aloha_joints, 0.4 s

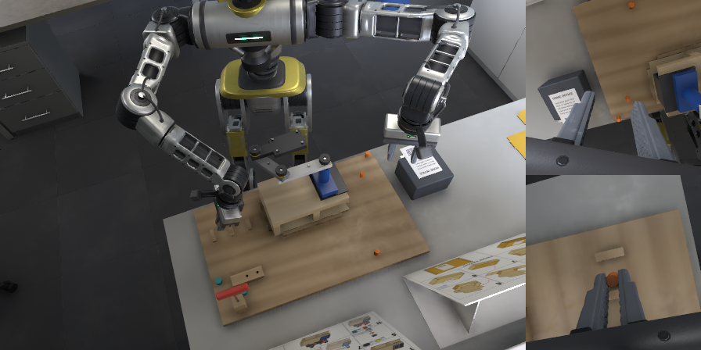R joints 94 9 -124 80 -94 74 142, 491 -108 78, 12 -34 -93, -94 -33 0, 12. L joints 110 68 -97 97 99 -100 20, 430 365 302, 1 0 -100, -17 -98 0, 42. Torso joints 439. Base. Camera 980 135 1109, -53 -10 -84, -3 99 -10
[1.925, 1.180, -1.700, 1.698, 1.729, -1.745, 0.349, 0.38, 1.637, 0.166, -2.161, 1.388, -1.637, 1.297, 2.484, 0.11, 0.439, 0.000, 0.000, 0.000]

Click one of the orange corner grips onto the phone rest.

[1.925, 1.179, -1.700, 1.698, 1.729, -1.745, 0.349, 0.38, 1.793, 0.149, -2.049, 1.466, -1.517, 1.454, 2.495, 0.00, 0.439, 0.000, 0.000, 0.000]
